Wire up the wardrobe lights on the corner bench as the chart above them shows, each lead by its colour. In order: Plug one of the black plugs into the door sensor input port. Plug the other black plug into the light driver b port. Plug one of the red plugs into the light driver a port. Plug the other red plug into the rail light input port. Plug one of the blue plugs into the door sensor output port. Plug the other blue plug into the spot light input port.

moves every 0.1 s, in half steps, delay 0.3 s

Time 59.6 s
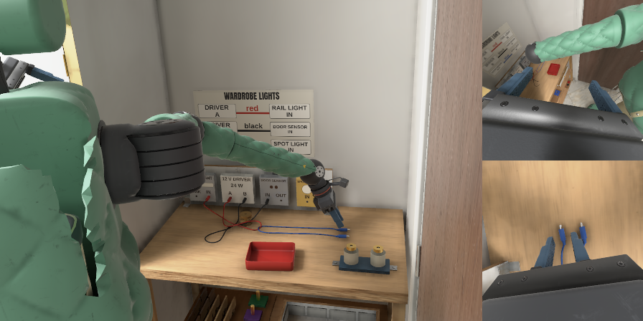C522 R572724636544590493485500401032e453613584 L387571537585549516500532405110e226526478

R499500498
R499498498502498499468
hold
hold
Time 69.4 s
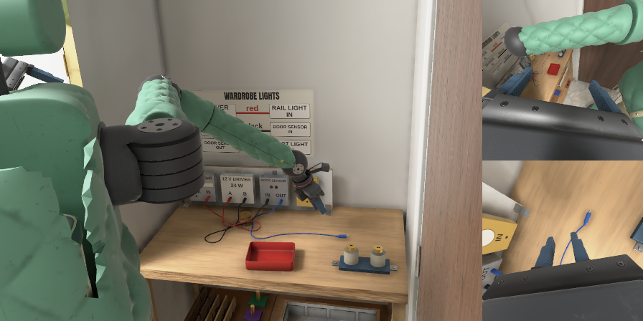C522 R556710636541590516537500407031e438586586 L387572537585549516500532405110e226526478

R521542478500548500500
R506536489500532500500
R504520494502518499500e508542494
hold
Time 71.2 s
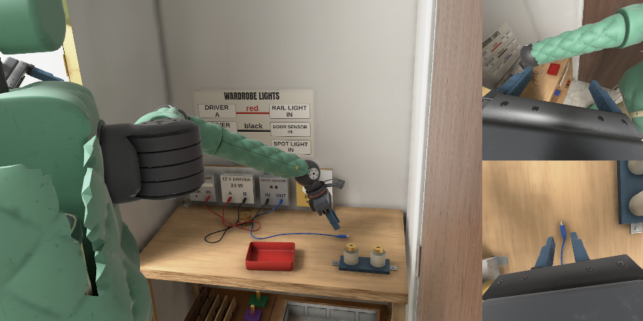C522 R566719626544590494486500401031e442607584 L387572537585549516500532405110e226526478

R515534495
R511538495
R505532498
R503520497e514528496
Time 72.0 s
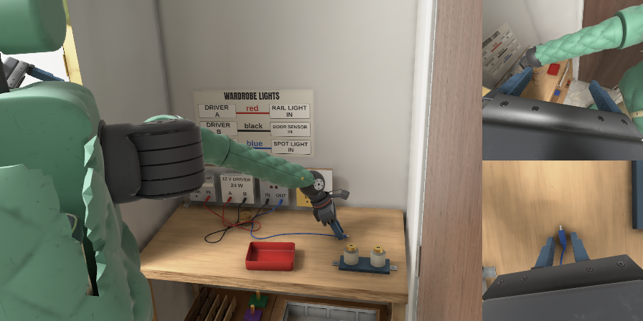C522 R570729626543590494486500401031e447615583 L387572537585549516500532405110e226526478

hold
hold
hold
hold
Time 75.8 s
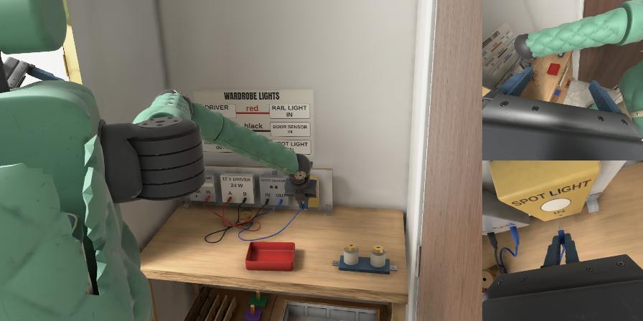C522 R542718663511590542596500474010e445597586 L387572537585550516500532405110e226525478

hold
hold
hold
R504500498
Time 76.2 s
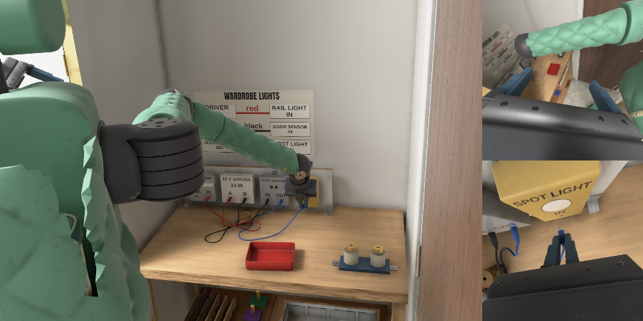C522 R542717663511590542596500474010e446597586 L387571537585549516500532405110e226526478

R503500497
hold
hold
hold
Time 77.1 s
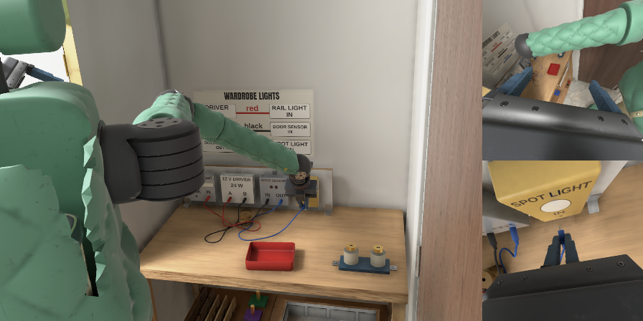C522 R542718663511590542596500474010e446597586 L387572537585549516500532405110e226526478

R508498508
R508498508
R506496508
R504496509
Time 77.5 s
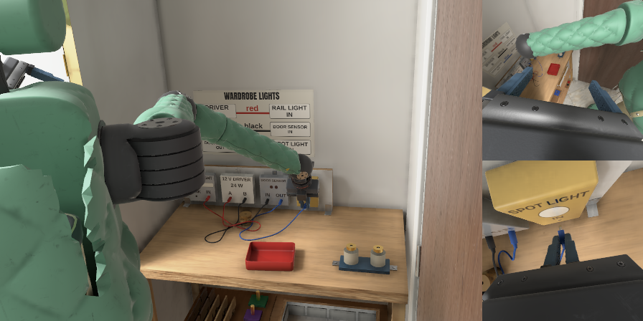C522 R544718665511590542597500474010e448598586 L387572537585549516500532405110e226526478

R504496509
R504498509
R504498509
R504498509
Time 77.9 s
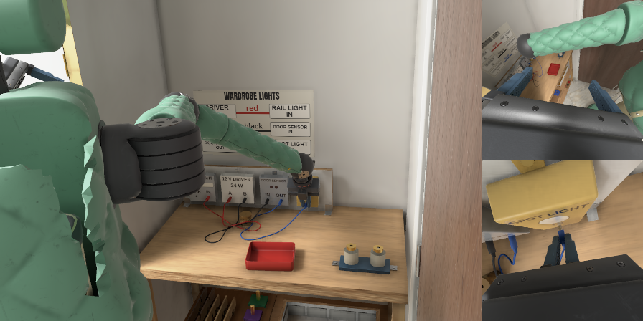C522 R545718667512590542597500474010e449599586 L387572537585549516500532405110e226526478

R505498511
R506498513
R506498513
R505498511
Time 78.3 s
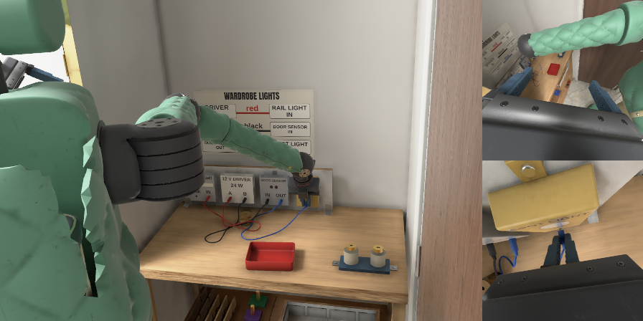C522 R545718668511590542597500474010e451600586 L387571537585549516500532405110e226526478

R507498515
R507498516
R502500499500500500500
R502500499504500498500
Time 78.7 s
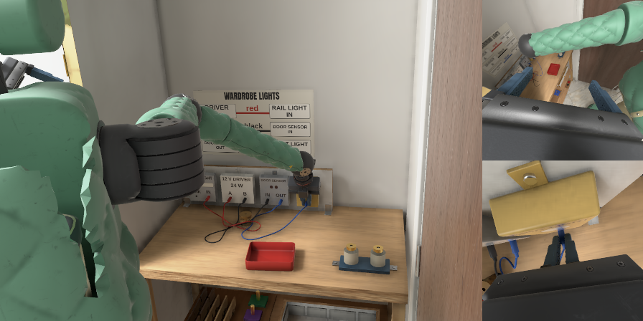C522 R546718669511591541597500474010e451601586 L387571537585549516500532405110e226526478

hold
L502498495
R502500499
hold
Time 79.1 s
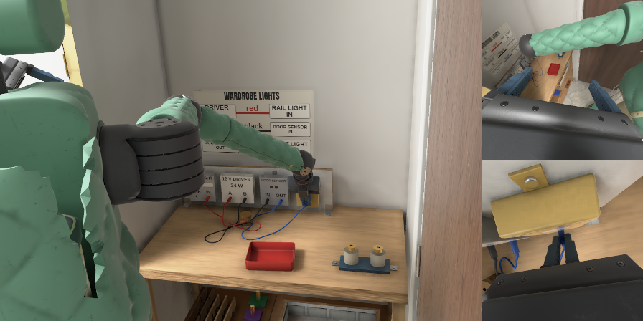C522 R546718669511591541597500474010e451601586 L387572537585549516500532405110e226526479

hold
R500500500503500501500
R499500498
hold
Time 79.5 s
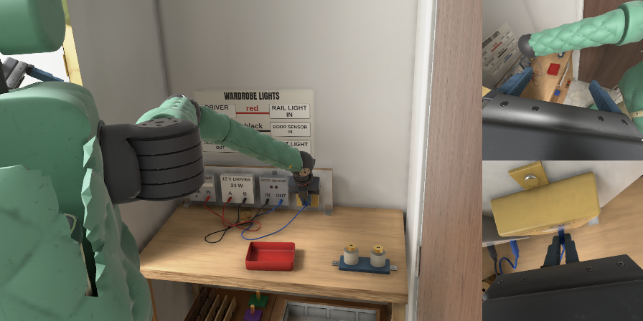C522 R546718669511590541597500474010e451600586 L387572537585549516500532405110e226526478

hold
R501500497500500500510
hold
hold
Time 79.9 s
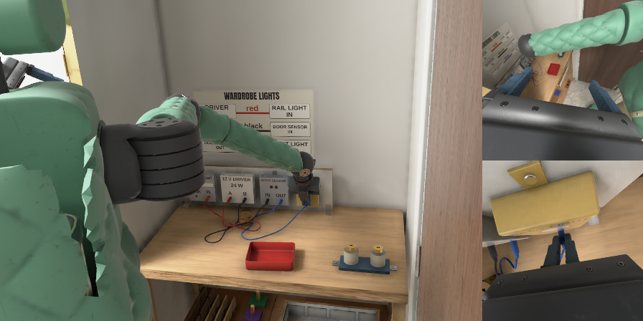C522 R546718669511590542597500474010e451600586 L387572537585549516500532405110e226526478

hold
R499494494500500500516
R499486487
R495470474
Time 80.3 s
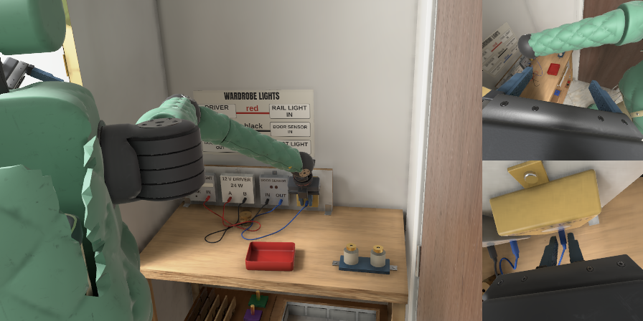C522 R545718669511590542597500474020e450601586 L387572537585549516500532405110e226526478

R489450455e472466501
R483436437e461450500
R479436424e450450496
R479444418e452460495
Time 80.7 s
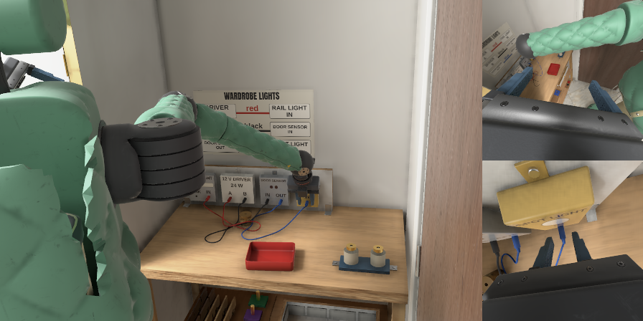C522 R545715666511590542597500474036e448598586 L387572537585549516500532405110e226526478

R480454415e456466494 Le500516515
R480460417e462470493
R482460420e464468492
R481468423
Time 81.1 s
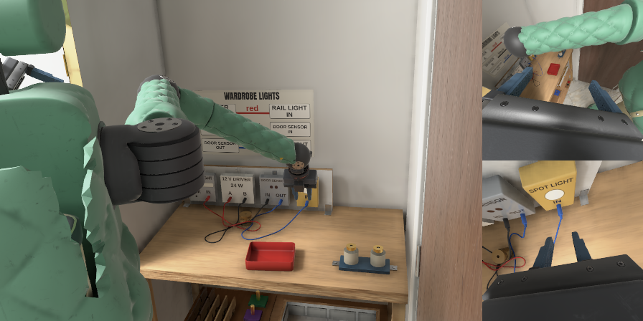C522 R540703650512590543597500474036e438586586 L387572537585549516500532405110e226526478

R483466429
R487472440
R494480461
R497490479
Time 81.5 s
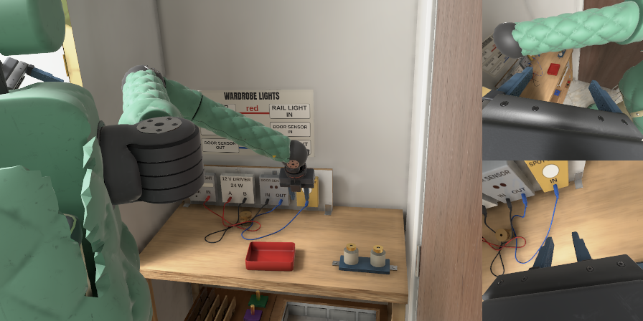C522 R536695635512590542597500474036e429578584 L387572537585549516500532405110e226526478

hold
hold
hold
hold
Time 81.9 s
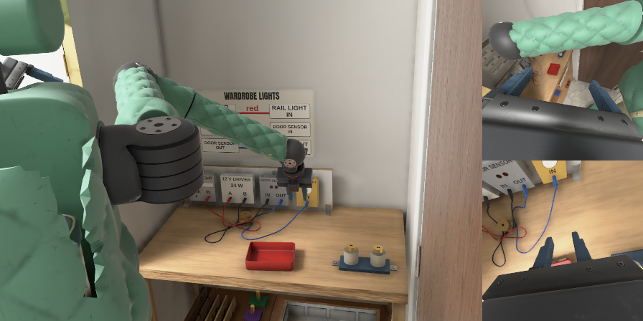C522 R534692628512590542597500474036e424576582 L387572537585549516500532405110e226526478

hold
hold
R502496495
hold
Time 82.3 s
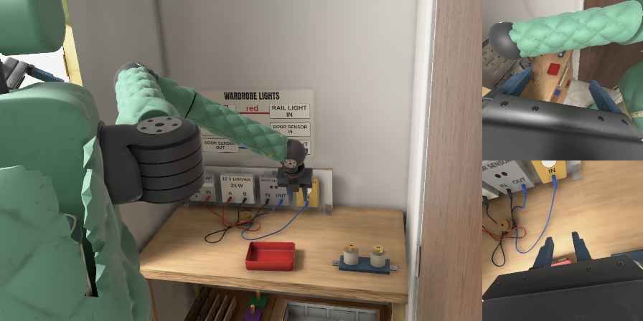C522 R534692628512590542597500474036e424576582 L387572537585549516500532405110e226526478

hold
hold
hold
hold
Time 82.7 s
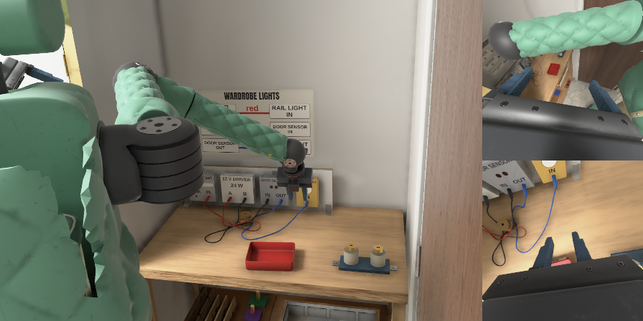C522 R534692628512590542597500474036e424575582 L387572537585549516500532405110e226526478

hold
hold
hold
hold
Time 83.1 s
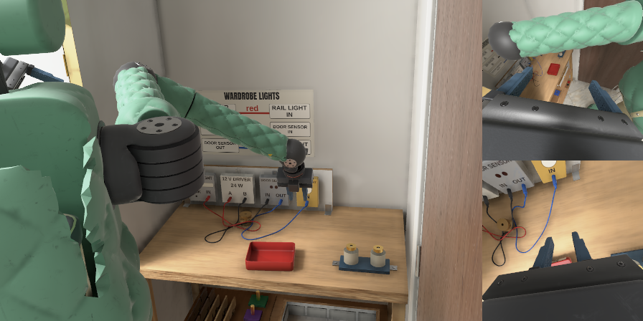C522 R534692628512590542597500474036e424575582 L387572537585549516500532405110e226526478

hold
hold
hold
hold
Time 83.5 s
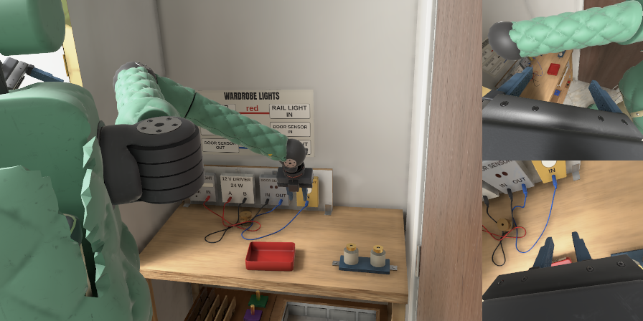C522 R534692628512590542597500474036e424575582 L387572537585549516500532405110e226526478

done
